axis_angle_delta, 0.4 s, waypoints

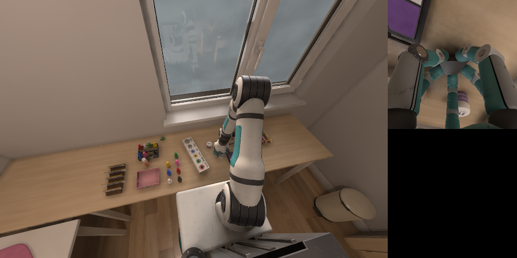R 448 -125 24, 1 0 -100, 51 86 0, 29, tips 0 -23 146, 21 -8 146, 13 18 146, -13 19 147, -22 -7 146. Base. Camera 17 169 908, 62 -14 -77, -21 -98 0

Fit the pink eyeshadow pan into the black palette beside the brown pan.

position: -0.9 -0.6 8.9; rotation: 0.00 0.02 -1.00 27.1; gripper: 1.4; thumb: 0.0 0.5 -0.2; index: -0.5 0.5 -0.3; middle: -0.4 -0.5 -0.3; ring: 0.3 -0.7 -0.4; little: 0.8 0.1 -0.3
base: 0.0 0.0 0.0
